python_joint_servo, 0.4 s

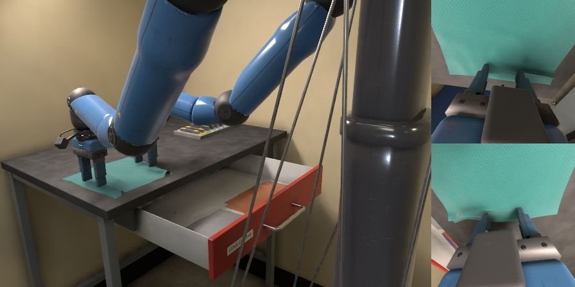R joints -10 35 66 0 -102 -80, 628 -115 819, 0 0 -100, 100 0 0, 60. L joints -14 37 64 0 -100 -76, 628 75 819, 0 0 -100, -100 0 0, 60. Torso joints 626. Base. Camera -261 596 1210, 61 -74 -29, -77 -63 -3
right.servo_j([-0.182, 0.615, 1.158, -0.001, -1.777, -1.388])
right.gripper.move(0.060)
left.servo_j([-0.250, 0.644, 1.109, 0.003, -1.754, -1.321])
left.gripper.move(0.060)
torso.move(0.626)
base.move(0.000, 0.000, 0.000)

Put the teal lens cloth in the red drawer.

right.servo_j([-0.181, 0.615, 1.134, -0.001, -1.753, -1.388])
left.servo_j([-0.249, 0.645, 1.084, 0.003, -1.729, -1.322])
